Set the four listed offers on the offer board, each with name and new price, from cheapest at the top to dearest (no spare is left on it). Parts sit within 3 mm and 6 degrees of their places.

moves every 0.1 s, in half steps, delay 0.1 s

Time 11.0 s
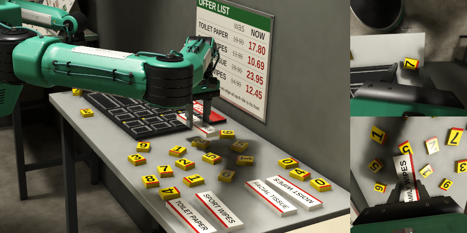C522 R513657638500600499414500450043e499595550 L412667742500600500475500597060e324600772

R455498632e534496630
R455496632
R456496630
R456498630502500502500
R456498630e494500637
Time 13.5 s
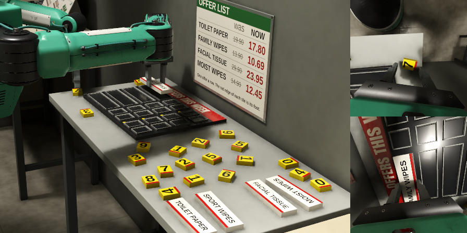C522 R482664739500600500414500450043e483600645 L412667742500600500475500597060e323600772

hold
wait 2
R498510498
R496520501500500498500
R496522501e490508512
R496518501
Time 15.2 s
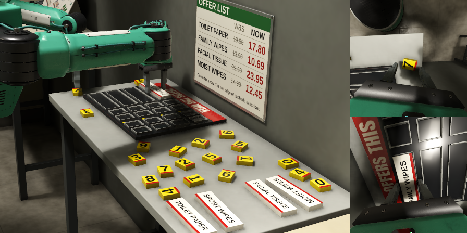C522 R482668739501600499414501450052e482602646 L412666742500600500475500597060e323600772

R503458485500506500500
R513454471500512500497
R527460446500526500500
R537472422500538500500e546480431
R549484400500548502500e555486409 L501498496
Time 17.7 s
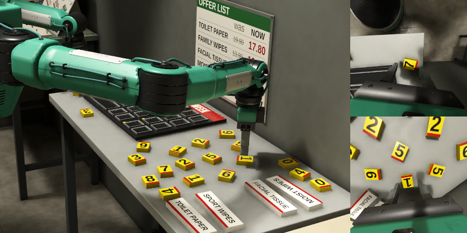C522 R547666608500600500516500599049e491597534 L412666742500600500475500597060e324600772

hold
hold
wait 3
R494496503
hold
hold
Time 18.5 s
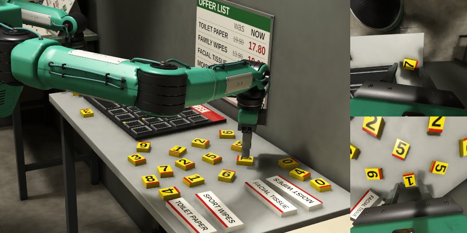C522 R547666607500600500518500598049e491597533 L412666742500600500475500597060e324600772

R496500501
R496512503
R495524505
R494526503
R496522503500498500500
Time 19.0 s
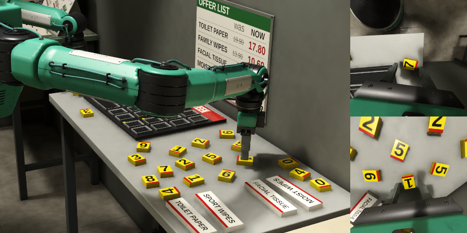C522 R547669608500600500518500598049e491598534 L412666742500600500475500597060e324600772

R498512500
R496504501500500500475
hold
hold
hold
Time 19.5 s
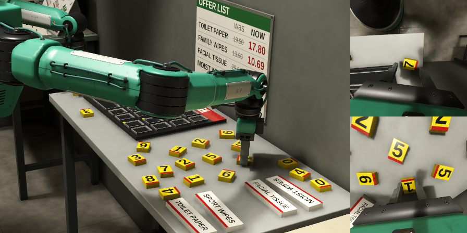C522 R547673608500600500517500599033e492599534 L412666742500600500475500597060e324600772

R498494500
R498482500
R496466501
R492450510500498500500
R484442525500494500500
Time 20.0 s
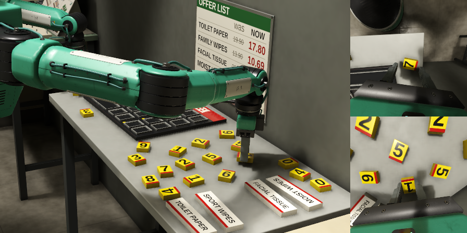C522 R547670608500600500517500599033e491598534 L412666742500600500475500597060e324600772

R473444552498490500500e517486527
R463452576498486500500e524486544
R451470598500482500500e527492560
R441488614500478500500e530496574
R440496619500478500500e531494584
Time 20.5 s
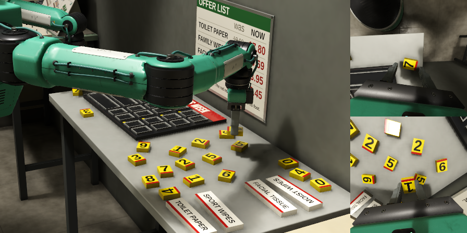C522 R539657625500600500506500600033e496595542 L412666742500600500475500597060e324600772

R438496621500478500500
R438496621502476500500
R438498621502476500500
R438500621500478500500e516502609
R439498623500478500500e509496618
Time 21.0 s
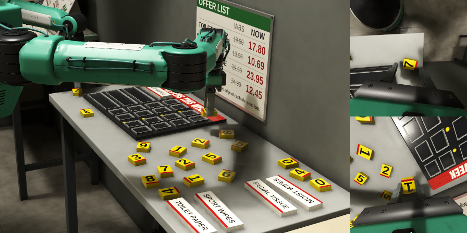C522 R523657659500600500484500599033e503595567 L412666742500600500475500597060e324600772

R438500621502476500500e503498615
R438504621502476500500e495508617
R440510619502478500500e487512622
R442516616500478500500e478510624
R449518603502480500500
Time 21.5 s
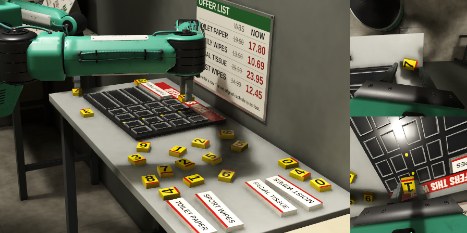C522 R506659693500600499462500593033e503595600 L412667742500600500475500597060e324600772

R458518583502484500500
R471512554502490500500
R483506531502494500500
R492502512
hold
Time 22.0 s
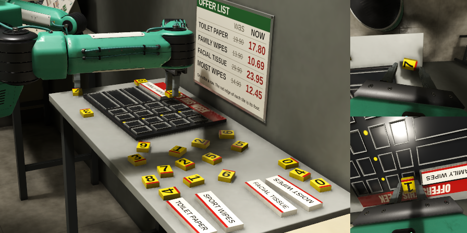C522 R496663714500600500450500587033e497598620 L412666742500600500475500597060e324600772

hold
R500498498
hold
hold
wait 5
R501498496
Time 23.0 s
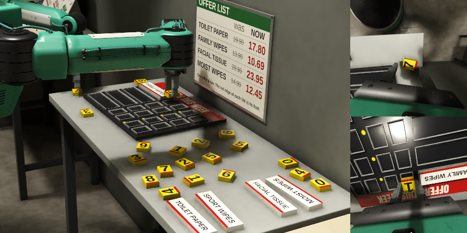C522 R496663714500600500450500587033e497598621 L412666742500600500475500597060e324600772

hold
R499498496
hold
hold
R497512496500500498500 L500506500500502500500
R497524494497498496500 L500514502500504500500
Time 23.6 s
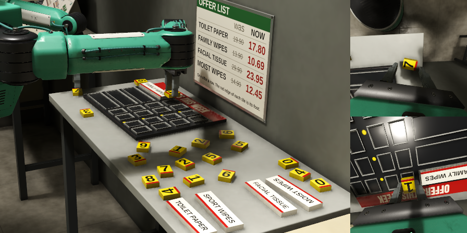C522 R496663714500600500450500587033e497599620 L412667742500600500475500597060e324600772

R497524494 L500518502500504500500
R497518496 L500516502
R499512496 L498518500500502500500
R500508498 L498520498
L500514498
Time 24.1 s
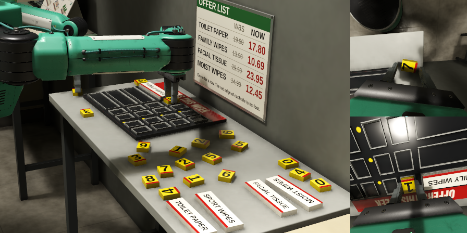C522 R496669713501600499449502586033e497601621 L412671743500600500478500598060e324602771

R499504496500502500510 L502506498500500500474
R499502496500500498509 L500500498
hold
R500500498500500500500
R500498498e497496509 L500496498
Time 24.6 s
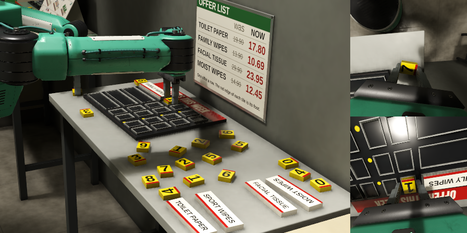C522 R496670713502600499449502586042e497602621 L412674743500600500478500598043e324603771

R500484498 L500482498
R499468496 L501466496500498500500
R506456487 L508452488500492500500
R515454473500502498518 L518442478500482500500
R532462450502502498500 L540442462500466500500
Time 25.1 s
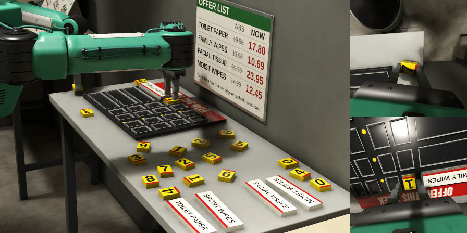C522 R497663711502600499450502586044e498597617 L414666742500600500473500596043e326599771

R548472426502502498500 L559450445500450500500
R564486403502504498500e524488410 L580468425500434502500e604486481
R574494389504504497500e521492393 L592486412500422502500
R579496384503504495500e515496390 L595496410502418500500
R578498382501504496500e507500393 L595498410502416498500
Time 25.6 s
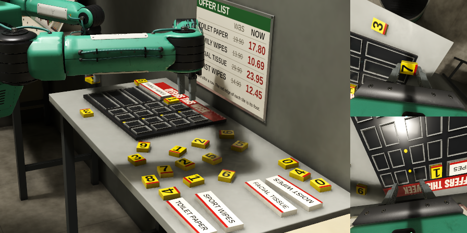C522 R511658690504600501452501588060e504594596 L431657726499600500430500571043e348596767

R574498383501504496500e502504396 L596502412500416498500
R575498385503504495500e494504401 L596504412500416498500
R577498385503504495500e489500406 L596512412500416498500
R577496385501506496500e484500411 L594518414500420498500
R575494385501506496500 L582518426502430498500
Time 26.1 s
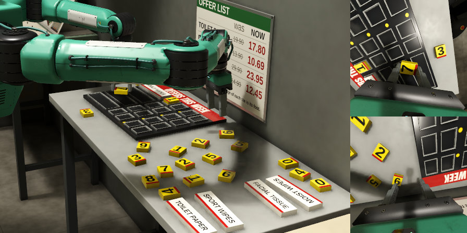C522 R533658658508600503455501590060e503594566 L458658700499600500400499498043e379598750

R575496385501504496500 L564520440502442498500
R575496385501504494500 L544514460500458498500
R575496385501504494500 L524508477500474498500
R575496385501504496500e479500451 L511502492500488498500
R577498387501506496500e482498458
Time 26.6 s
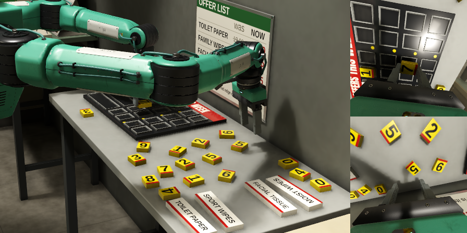C522 R555658625512599505459501591060e496596544 L475663685500600500413500451043e394601734

R577502385503506493500e486502466
R577506385503504493500e487506474
R577512385501504494500e493506485
R573520387501504494500e497506496
R564524403501504496500
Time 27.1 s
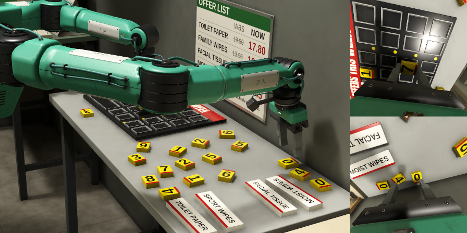C522 R577660593517598507463500593060e492596534 L475663684500600500413500450043e395601733

R553522421501504496500
R540516450
R526508473499502496500
R512502490
hold
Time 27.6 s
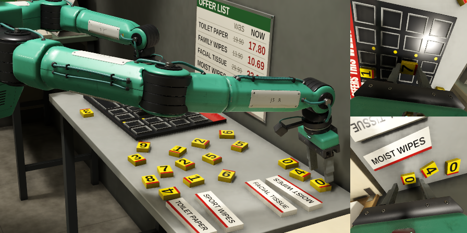C522 R591666573520598507466500594060e493598537 L475663685500600500413500450043e395601733

hold
hold
hold
hold
R494496503 L496498501
R495494505 L494498501
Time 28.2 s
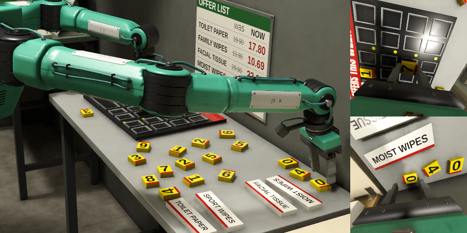C522 R591666573520598507466500594060e493598537 L475663685500600500413500450043e395601733

hold
hold
R496498501 L498498500
hold
hold
hold
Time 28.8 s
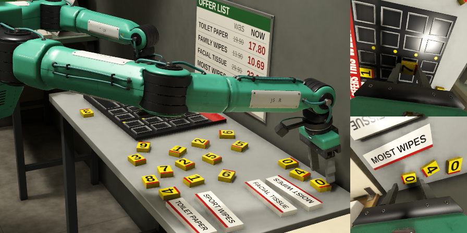C522 R591666574520598507466500594060e493598537 L475663685500600500413500450043e394601734

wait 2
R496504501500498500500 L494512501
R496510501500496500500 L492524501500500498500
R496514503500496500500 L494526501
R496514503500496500500 L496522501
R496518501 L496514501
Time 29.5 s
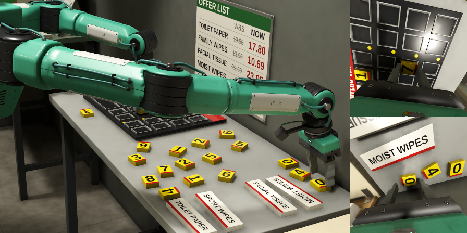C522 R591669574519598508463500593060e493599538 L474669685501600500413500450043e394604734

R496518499 L496508501
R496510499
R496504501500500500474 L498500500502500500510
L498500500502500500509
hold
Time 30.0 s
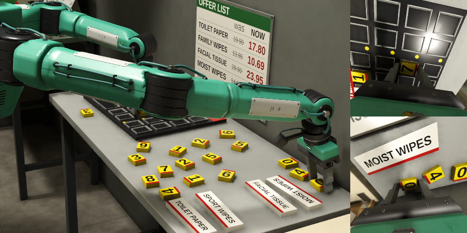C522 R591673574519598508463500593046e493600538 L474670685501600501413501451052e394604734

hold
R498492498 L496494499
R498480498 L496482499
R494464501 L496468501
R485450509500504500500 L486456501
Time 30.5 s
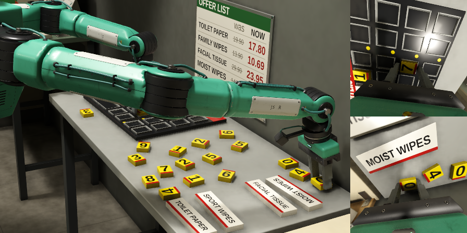C522 R591670574519598508463500593043e493600538 L474668685501600501413501451052e394604734

R473442519500508500500 L472452503500500500497
R459444542500514500500 L450460507500502500500
R449452564500520500500 L429472511
R436470587500526500500 L409488512498502500500
R429488600500530502500e509490515 L395504515498504502500e469502532
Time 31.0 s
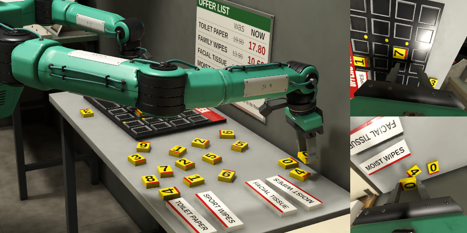C522 R579657589521598504479500598043e491597533 L459658687501600500412501452049e384598745

R425498605500534502500e515490528 L389520514498504502500e436516552
R426498607500534502500e519494537 L389528514498504500500
R424498607500534502500e522498545 L401530514
R424496607500534500500e526500552 L419528511500502502500
R425500605500534502500e525498560 L444522506500502502500
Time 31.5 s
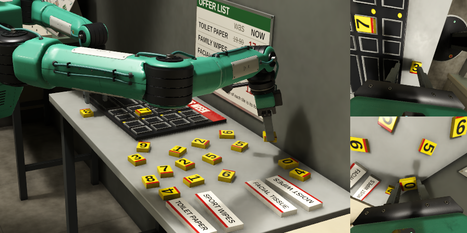C522 R559657618521598497511501599043e496595542 L432665691501600500411501455049e366602758

R425500605502534502500e527494568 L466512502
R426498607502534500500 L484506501
R424496607500534500500
R424498607500534502500
R426498607500534502500e518498598
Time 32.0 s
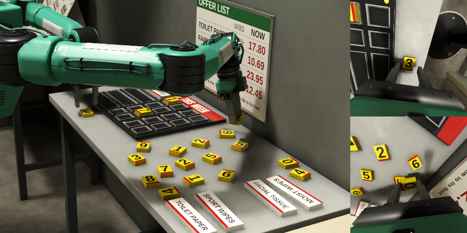C522 R539657648519598491543500590043e502595564 L428667692500600500411500455049e364603759

R423498605500534502500e515500605
R423496605500534500500e507502608 Le502494500
R425502605500534500500e502504613 Le500506500
R426504607500534500500e494510615
R426508607502534500500e488510616
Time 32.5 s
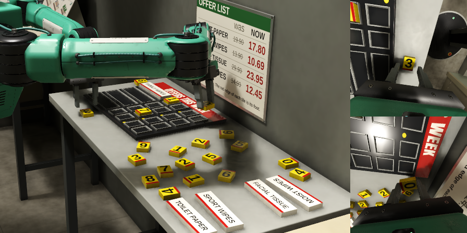C522 R519658678514598485570501571043e504595593 L428667692500600500411500455049e364603759

R427514601500532500500e480514613
R435516589500528500500e476514602
R446516573502524500500
R464512549502516500500
R479506528500510500500 L498498498
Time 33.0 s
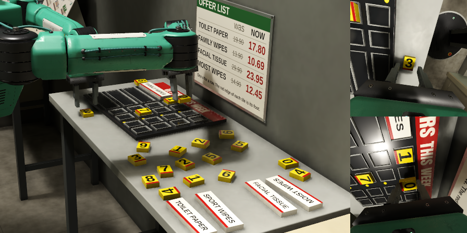C522 R504662700511598482585500553043e499598615 L428667692500600500411500455049e364603759

R490500512
R496498503
hold
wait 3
R499500496
hold
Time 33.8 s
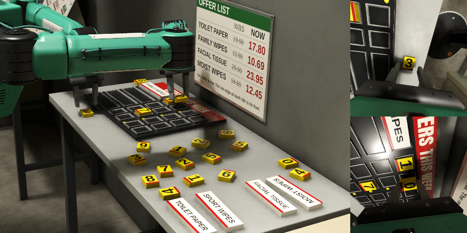C522 R503663702510598482587500550043e498599619 L428667692500600500411500455049e364603759

hold
hold
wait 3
R498508498
R496520501500502498500
R496524501
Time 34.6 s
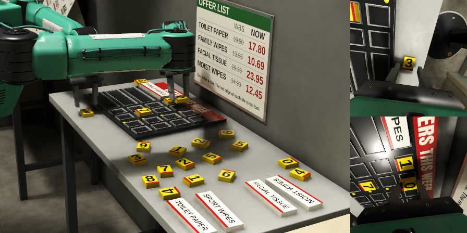C522 R503664702510598482587500550043e498599619 L428667692500600500411500455049e364603759

R498520500
R500512498
R498506498
R498504498
R498502500500500500510
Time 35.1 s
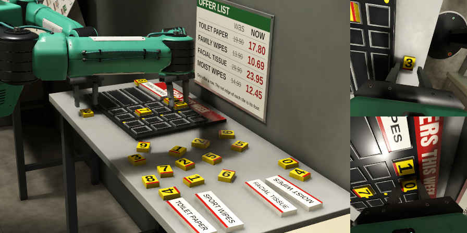C522 R503669702511598481587500549043e497602619 L428667692500600500411500455049e364603759

R498500500500500500509
R498500498
hold
R498494498
R498480498
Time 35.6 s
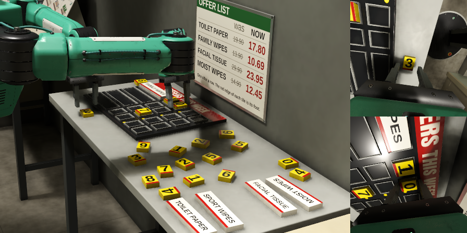C522 R503669702511598481587500549052e497602620 L428667692500600500411500455049e364603759

R497466496
R494460489500496500500e504480489
R489460475502490502508e510474478
R483464450502482502500e517482448
R474472425505474503500e524490420
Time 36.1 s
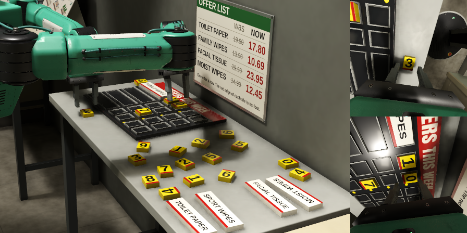C522 R502661700511598483585500553060e499597616 L428667692500600500411500455049e364603759

R468484404507464505500e524494398
R464496389505458507500e519502383
R461498383505458507500e512504376
R458500382506458509500e504504373
R458502382504456509500
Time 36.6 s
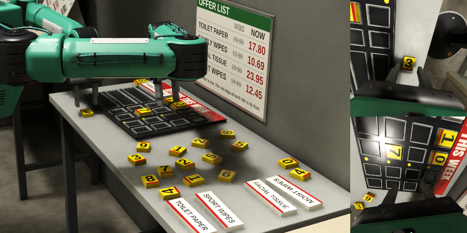C522 R493658673511599492563499578060e504596586 L428667692500600500411500455049e364603759

R458508382504456509500
R458518382502456510500
R459524385502456510500
R463526399501462508500
R471526418499470506500
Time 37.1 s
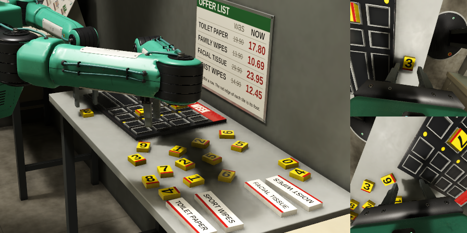C522 R482662641504600500525499597060e499598550 L428667692500600500411500455049e364603759

R478520445499480506500
R486512468499488504500
R493504485
R497500494500498500500
R498498498
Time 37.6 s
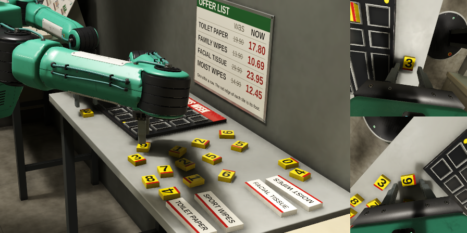C522 R478666627500600500507500600060e492599536 L428667692500600500411500455049e364603760

hold
R498500500
R498512500e504496509
R496524499500502500500
R496526499
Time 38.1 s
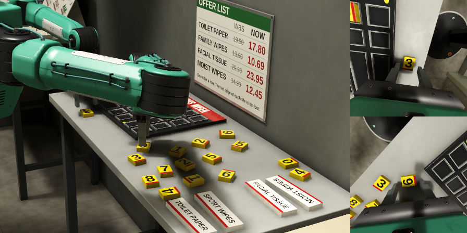C522 R478669627500600500508500600060e492599536 L428667692500600500411500455049e364603759

R498522498
R498512500
R496504501500500500474
hold
R498498500
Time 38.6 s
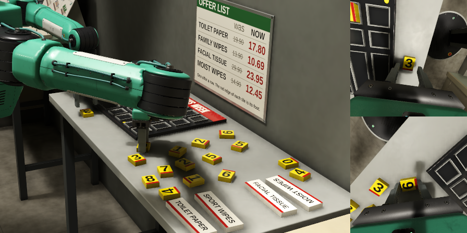C522 R477673627500600500508500600043e493600536 L428667692500600500411500455049e364603759

hold
R498496500
R498482500
R498466500500498498500
R501452508500490498500
R508442521500480500500
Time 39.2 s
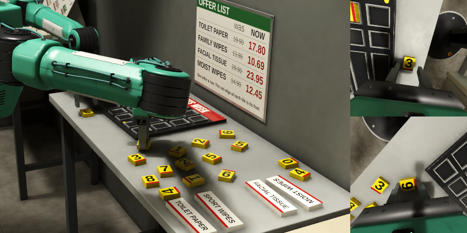C522 R478668627500600500506500600043e493599536 L428667692500600500411500455049e364603759

R519444539500462500500
R529454558500442500500
R538472576500422500500e534488577
R547488589500410498500
R550496595502404498500
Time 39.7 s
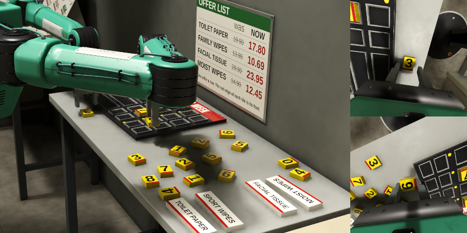C522 R486657642500600500454500589043e500596553 L428667692500600500411500455049e364603759

R548500595502402498500
R548502595502402498500e519500596
R550504595502402498500e513498595
R550510595502404498500e508502592
R547518591502406498500
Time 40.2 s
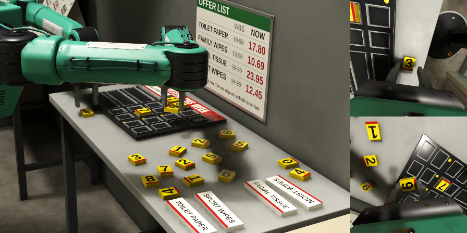C522 R501658669499600500401499515043e504596579 L428667692500600500411500455049e364603759

R543520580502416498500
R534518565502432498500
R522512543502454498500
R512508524502472498500
R506504509502486498500
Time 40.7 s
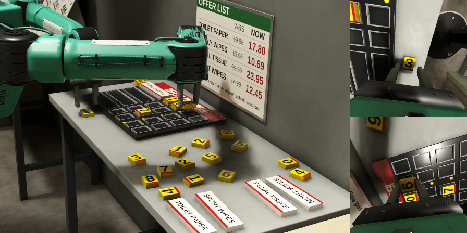C522 R510662686499600499410499456043e504599593 L428667692500600500411500455049e364603759

R500500502
hold
hold
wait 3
R498510500
R498522502498500498500
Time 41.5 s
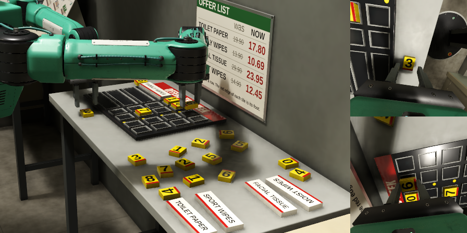C522 R511663688500600500413500450043e504599595 L428667692500600500411500455049e364603759

R496524503e498502513
R496520501e498506513
R498510498e499508504
R498506498
R498506498
